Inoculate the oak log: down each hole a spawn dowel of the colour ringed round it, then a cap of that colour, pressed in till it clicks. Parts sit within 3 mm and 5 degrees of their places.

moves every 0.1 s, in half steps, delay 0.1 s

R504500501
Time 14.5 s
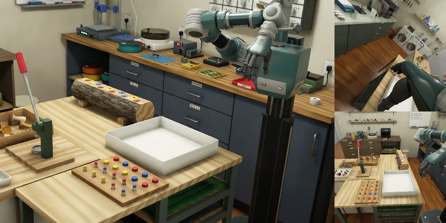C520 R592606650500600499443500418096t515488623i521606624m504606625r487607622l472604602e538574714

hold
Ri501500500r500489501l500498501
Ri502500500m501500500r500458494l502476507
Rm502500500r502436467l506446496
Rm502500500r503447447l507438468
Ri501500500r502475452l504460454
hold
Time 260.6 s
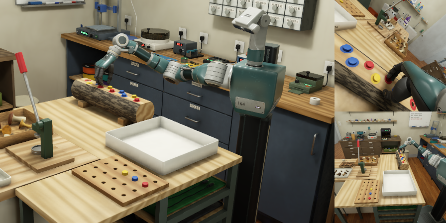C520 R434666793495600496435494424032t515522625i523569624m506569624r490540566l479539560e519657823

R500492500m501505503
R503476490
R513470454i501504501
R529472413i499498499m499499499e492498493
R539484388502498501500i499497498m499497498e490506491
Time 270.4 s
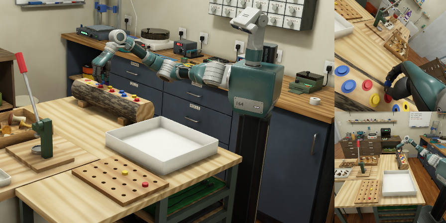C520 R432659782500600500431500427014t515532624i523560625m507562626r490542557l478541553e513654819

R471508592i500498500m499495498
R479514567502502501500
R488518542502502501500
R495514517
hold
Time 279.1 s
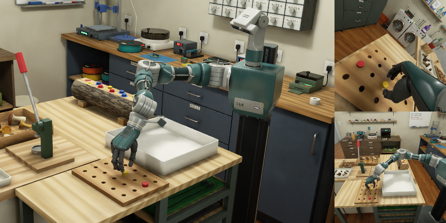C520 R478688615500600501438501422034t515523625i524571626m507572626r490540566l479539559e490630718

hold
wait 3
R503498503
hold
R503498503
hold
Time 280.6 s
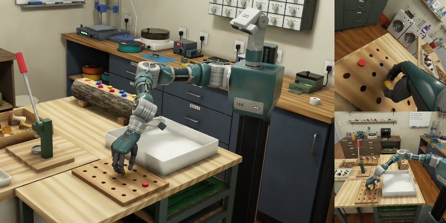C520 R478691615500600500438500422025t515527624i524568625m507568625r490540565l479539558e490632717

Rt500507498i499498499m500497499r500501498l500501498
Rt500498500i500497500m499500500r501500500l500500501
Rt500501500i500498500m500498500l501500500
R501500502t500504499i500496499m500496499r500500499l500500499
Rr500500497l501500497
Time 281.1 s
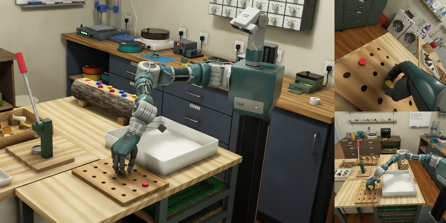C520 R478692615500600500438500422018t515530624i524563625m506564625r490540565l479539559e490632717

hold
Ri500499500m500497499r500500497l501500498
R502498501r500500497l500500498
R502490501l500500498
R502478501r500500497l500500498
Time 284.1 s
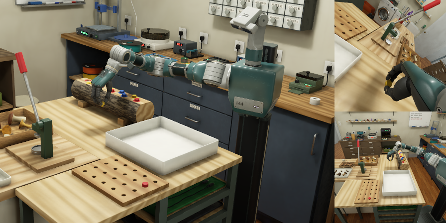C520 R440666726500600500428500431015t516532623i524561625m507563625r490541557l478541552e500646808

R465486606500504500500
R465486606500504500500
R467488607500504500500e516516515
R466488605502504501500
R466488605502504501500
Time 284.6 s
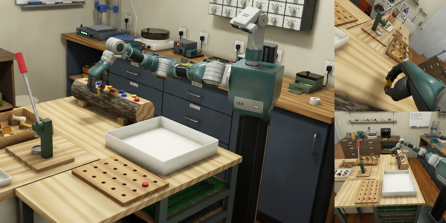C520 R431663754500600500425500433015t516532623i524561625m507563625r490541557l478541552e507651814

R466488605502504501500
R465490606500504500500
R465492606500504500500
R466494605500504500500e488492490
R467496599502504501500e484490485
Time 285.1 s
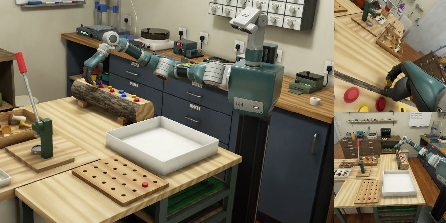C520 R422661781500600500423500436015t516532623i524561625m507563625r490541557l478541552e509651816

R471500587502504501500
R479504565502504501500
R487508544502504501500
R494506521
hold
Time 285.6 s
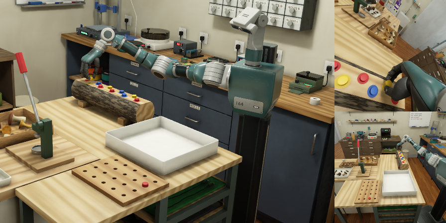C520 R415662802500600500421500439015t516532623i524561625m507563625r490541557l478541552e506648814

hold
hold
hold
hold
Rt499504499m499496498r500501500
R501498496
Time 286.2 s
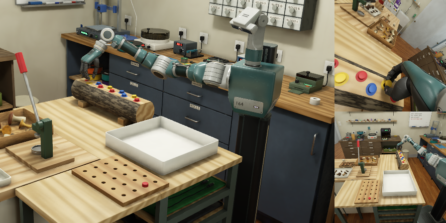C520 R415662803500600500421500439015t516532623i524561625m507563625r490541557l478541552e506648814

hold
hold
hold
R500506500
R499514502
R499518502
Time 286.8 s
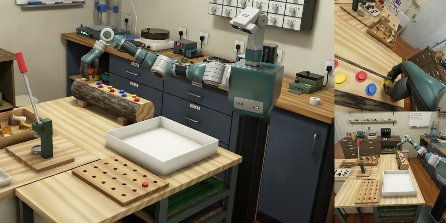C520 R414663803500600501421500439014t515532623i524561625m506563624r490542557l478541552e506648813

R502516499t500503499i500500501m500498499
R503514497t500501500i500500501m500499500
R502514499t500499500i500501500m500501500
Rt500498500i500501499m500501500
Rt500498500i500502499m500502500
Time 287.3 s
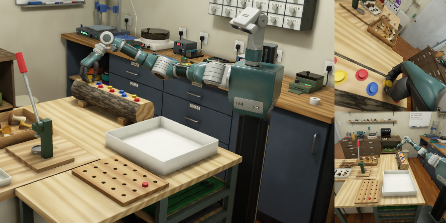C520 R414667803500600501421500439016t515531624i524561625m506563625r490542557l478541552e507649814

Rt500497500i500503500m500503500
R503496497t500494500i500507500m500506500r500499501l500499501
R503484497t500494501i500507501r500500503l500499504
R504472499t500495501i500506501m500504501r500499504
R516472509
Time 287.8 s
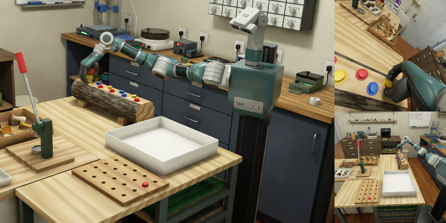C520 R414666803500600500421500439027t515526624i524568625m506569624r490542559l478540553e507649814

R528482518t500498500l500500502
R528494518i500501500r500500502
R518500511l500500502
R508502502r500500502
Rr500500502
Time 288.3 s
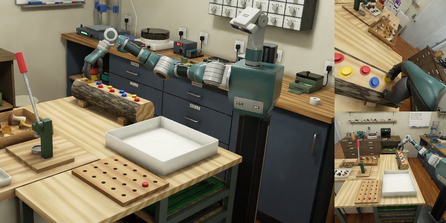C520 R419663806500600500421500439033t515522624i524571626m506571625r490541563l478540557e509650816

Rl501500501
Rr500500502
R502500499r500499501l501499501
R502508499r500499501
R502518499
R504526501
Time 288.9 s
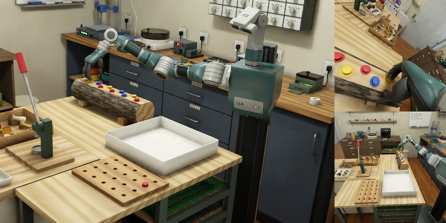C520 R419664807500600500421500439034t515522624i524571626m506571625r490540565l479539559e509650817

R505532504m501501500
R507542506
R508552507m501502501
R508552509
Ri502502502m501503502
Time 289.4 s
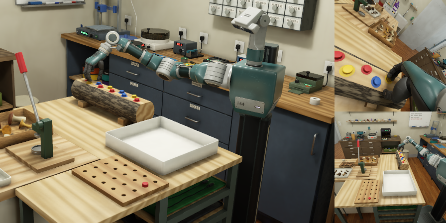C520 R419666806495600498421495439033t515522624i522570624m506569624r490540566l479539559e511652818

Rm501504503
R505550510i503502502
R505546510
R502532507i503502503m501505504
R501512504i503502503
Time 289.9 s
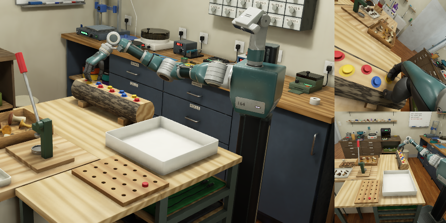C520 R419666806494600497421494439033t515522624i523571624m507570624r490540566l479539559e511653818

R499492502m500506504
R504474493i503503501
R519470457504498495500e493498494
R535472416502496499500i499500499m499499499
R545484396502496501500i498499499m499497498
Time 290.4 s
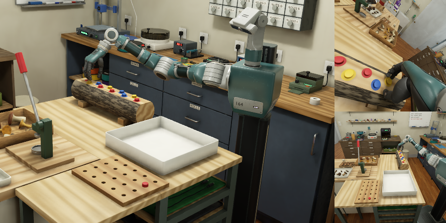C520 R420661802500600500421500439037t515522624i526573627m507575628r490540566l479539559e509650817

R544492390500496500500m500497498
R542498389501496498500i499499499
R542500389501494498500m500499499
R542502389e497506495
R544504392498496499500e491508489
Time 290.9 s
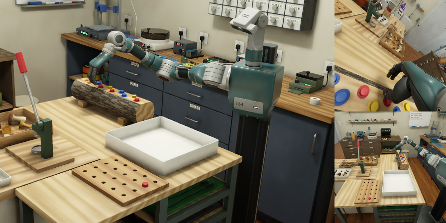C520 R431660774500600501424501435034t515522624i524571625m506572625r490540566l479539559e512653818

R542504391498496499500
R542506391498494499500
R542506389
R544508392500496500500
R544508392500496500500
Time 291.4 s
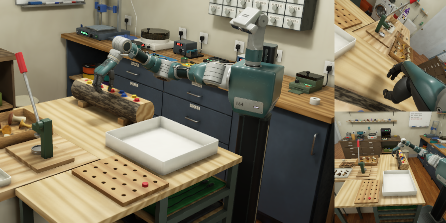C520 R441661746500600501426500433034t515522624i524571625m506572625r490540566l479539559e508652815

R544510392500494500500e470482473
R542510391e463478462
R541510393498496501500e464474460
R543512394498494499500e464472458
R543512394e463470450
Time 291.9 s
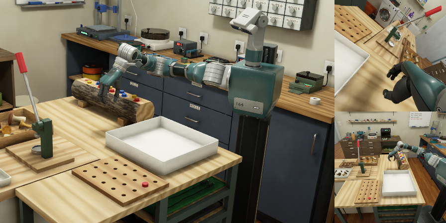C520 R451664719500600501429500430034t515522624i524571625m506572625r490540566l479539559e500646807

R544512392500496500500
R544512392499496502500
R543516394499496502500
R543514394499496502500
R543516396500494500500
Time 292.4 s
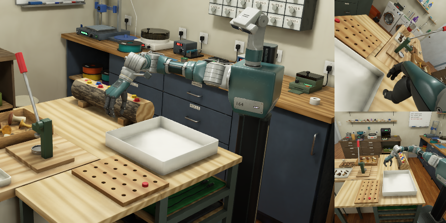C520 R461668691500600501431500427034t515522624i524571625m506572625r490540566l479539559e489637791

R543516394
R543516396498496499500e479472407
R545516394498496501500e485470408
R543516396498496501500
R543516396499496502500
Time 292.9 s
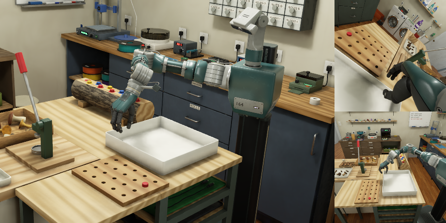C520 R472672663500600501435500424034t515522624i524571625m506572625r490540566l479539559e483629767

R543518396500496500500
R545518394498494499500
R545520396
R545520396499496502500e522496396
R543522396499496502500e529498394
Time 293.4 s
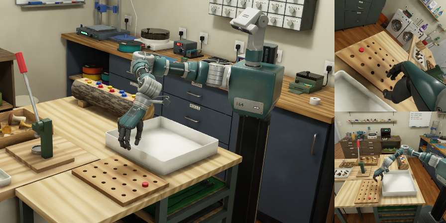C520 R482677636501600501437501422034t515522624i524571625m506572625r490540566l479539559e483626740

R543522396499494502500e535502400
R542524398
R542522398498496499500
R540524403498496499500
R538524413498496501500
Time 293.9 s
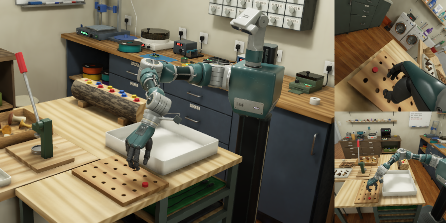C520 R492683609501600501441501419034t515522624i524571625m506572625r490540566l479539559e493627713

R529522436498496501500
R519518456498496501500
R508510479
hold
hold
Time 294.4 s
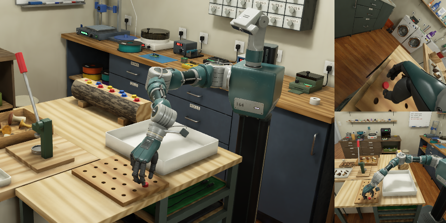C520 R497688596500600500443500418034t515522624i524571625m506572625r490540566l479539559e502632699

hold
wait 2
R503498503
hold
R503498503
R503498503
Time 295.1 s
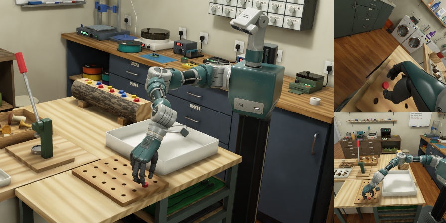C520 R497688596500600500443500418034t515522624i524571625m506572625r490540566l479539559e502632699

hold
R503500503t500502500i500498500m500497500
R504508501t500503500i500499500m500499500e503502497
R506518502t500506499i499498500m500498499r500500498l500500498e504504495
R506520502t500504500i500497500m500496500r500500501l500500501
R503518503t500508500i500491500m500491500r500500501l500500501
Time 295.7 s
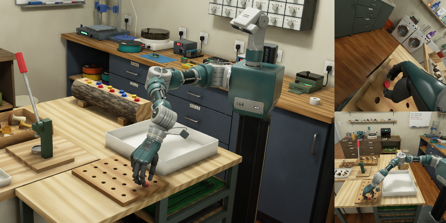C520 R497690596500600500443500418028t515526624i524570625m506570625r490540565l479539558e502632699

R501510502t500500501i500500501m500500501r500500501l500500501
Rt500506499i499498500m500498499r500500498l500500498
Rt500502500i500497500m500497500r499500500l501500500
R504500501t500504500i500495500
Ri500495500r500500501l500500501
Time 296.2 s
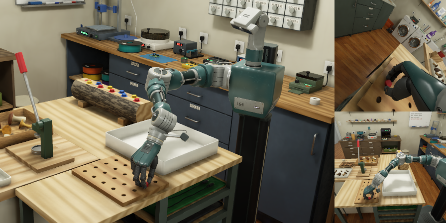C520 R497692596500600500443500418017t515532624i524564625m506564625r490540565l479539559e502633699

Ri500500499m500500499
Rt501506498i500500499m500499499r500501498l500500498
Rr500500497l501500497
Rt501507498i500497500m500496499
R502490501t500506499m500495499r500500497l501500497
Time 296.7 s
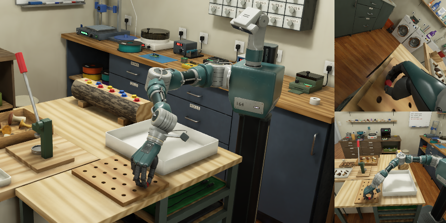C520 R497692596500600500443500418015t516533624i524563625m506564625r490540564l479539557e502633699

R502478501t499504499m500496499r500500497
R502462501i499498499l500500498
R502450509m500497499r500501498l500501498
R489448537500502500500
R474456569500504500500i500499500
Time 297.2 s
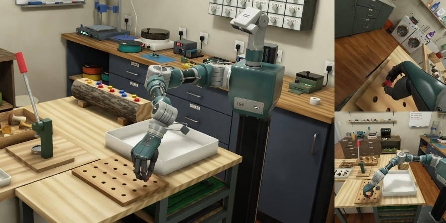C520 R497685597500600500443500418014t515533624i523562625m506563625r490541560l479540554e502630700

R460464595500506500500e446472584
R460472603500506500500t500506499r500501499
R461476605502506501500i500497499m500496498
R461478605502506499500t501507498r500501498l500501499
R461478605502506499500m500495498
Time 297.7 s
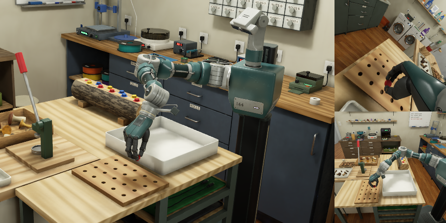C520 R487677622499600500439500421014t515533624i524562625m506563625r490542559l479540554e489625721

R459480605500506500500
R459480607500506500500
R459482607502506501500e484504606
R461482607502506499500i499498500m500496499e491506604
R461482605502506499500t500507498e497510603
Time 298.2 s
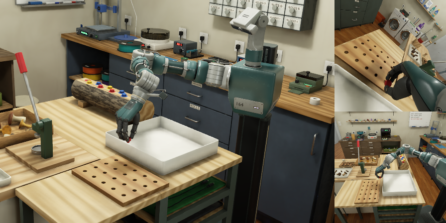C520 R476672649500600500435500424014t516533624i524561625m506563625r490542558l478541553e482626748

R459484605502506501500t500506499
R459484605502506501500t499504499
R459484605500506500500r500500501l500499501
R459484607500506500500i500499500m500497499
R461484607500506500500
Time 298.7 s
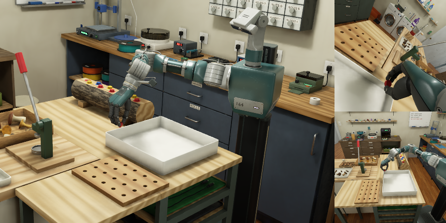C520 R465668676500600500431500428014t515532624i523561625m507562625r490542558l478541553e484631774

R461484607502506501500
R461484605502506501500
R459486605500506500500
R459486605501506498500
R459486607501506498500
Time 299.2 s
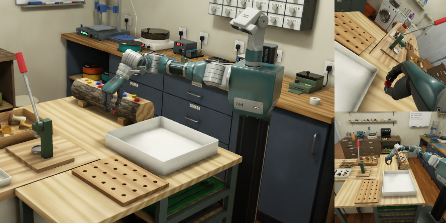C520 R455665703500600500427500432015t515533624i524562626m507563626r490542559l478540554e492639795

R459486607502506501500e538534555
R459488607502506501500e537536546
R459488607500506500500
R459488605500506500500
R461488607500506500500
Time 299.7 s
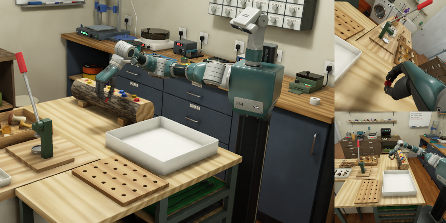C520 R444662731500600500423500436015t515533624i524562626m507563626r490542559l478540554e501648809

R459488605502506501500t501506498m499496498e526522524
R459490607502506501500e522518519
R459490605502506501500e515512513
R459490605500506500500e512510510
R459490605500506500500i500497499
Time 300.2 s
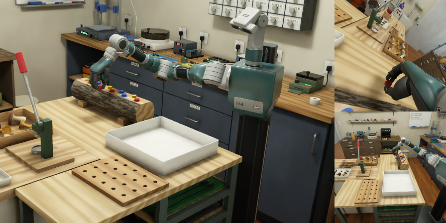C520 R433660759500600500420500440014t516533624i524562626m506562625r490542559l478540554e508653815

R459492605500506500500t499504499i500498499
R459492605502506501500t499505499
R459494605501506502500t499506499
R459494605501506502500
R459498605502506501500t500507498r499500499l500501499e482486484
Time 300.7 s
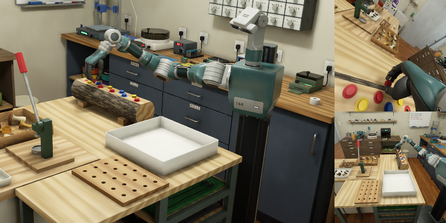C520 R422658786500600500417500444014t516533624i524561625m506562625r490542559l478540554e509652816

R458500602502506501500
R461504597502506501500
R466508588502508501500i499497499m500495498
R475514564502508501500
R484516539502506501500
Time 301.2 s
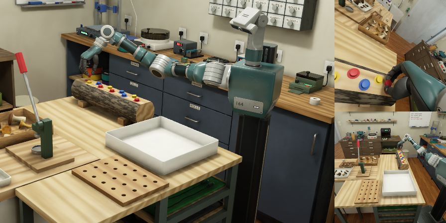C520 R412660811501600500414500449014t516533624i524562625m506563625r490542558l478541553e504647812

R493512517
R499504504t499505499i500499500m500497499l501500500
hold
Rr500500501l501499501
hold
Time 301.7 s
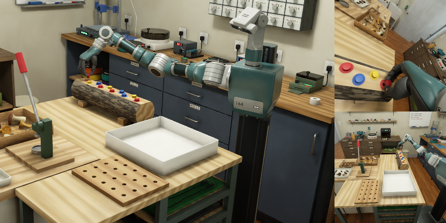C520 R410662815500600500413501451014t515533624i524562625m506563625r490542558l478541553e503645811

hold
R503498497
R504498495
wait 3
R503506497
R503512497
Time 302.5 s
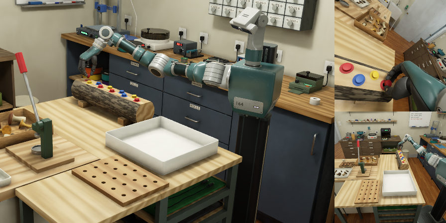C520 R410662815500600501413501451014t515533624i524562625m506563625r490542559l479540554e503645811

R502516499
R502516499t500504499m500497499
R502516499t500501500i500499500m500499500
R503514497t500499500i500501500m500501500
R502508499t500499500i500502500m500501500
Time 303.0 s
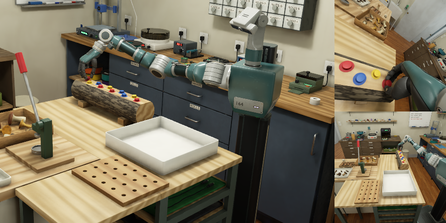C520 R410666815500600501413501451015t515533624i524562626m506563625r490542559l479540554e504647812

Rt500498500i500503500m500502500
R503498497499500502500t500497500i500503500m500503500
R503496497t500494500i500506500m500506500r500500501l500500501
R503484497t500492500i500507500m500507500r500500502l500499502
R504474499m500504500l501498503
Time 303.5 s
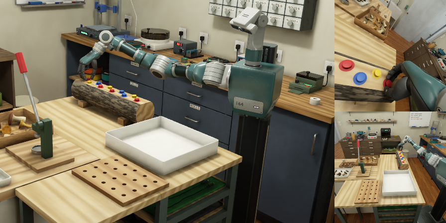C520 R410667815500600500413500451022t515529625i524566626m506567625r490542559l478540554e504648812

R519474506r500500502l501498503
R532484513r500500502
R531494515r500500502l500500502
R519500507r500500502
R508502500r500500502
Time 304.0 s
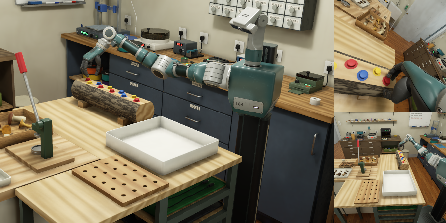C520 R414663817500600500413500451033t515523625i524571626m506571625r490542563l479538558e507648814

Rl500501501
hold
Rr500499501
R502500499l501500501
R502508499r500499501
R502518499
